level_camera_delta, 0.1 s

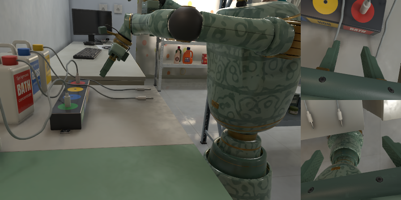R -4 51 1027, 0 100 0, -23 0 97, 110. L -168 199 883, -51 86 -10, -16 2 99, 40. Camera 296, 2 32 95, 100 -5 0

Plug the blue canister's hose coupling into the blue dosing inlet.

R500500500 L522500497503501481500
